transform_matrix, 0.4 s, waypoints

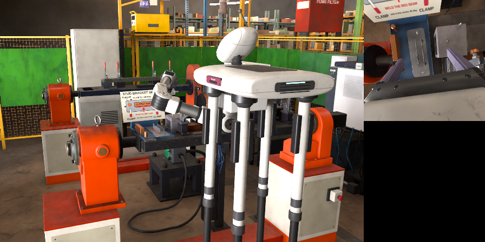R 770 168 1165, 48 0 -88, 11 -99 6, 110. Base. Camera -1309 882 1602, 90 -36 -24, -37 -93 0
matrix: 0.873 0.106 0.477 0.770 0.119 -0.993 0.001 0.168 0.474 0.056 -0.879 1.165; gripper: 0.110
base: 0.000 0.000 0.000

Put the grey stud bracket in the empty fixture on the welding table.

matrix: 0.871 0.044 0.490 0.755 0.043 -0.999 0.015 0.184 0.490 0.008 -0.872 1.145
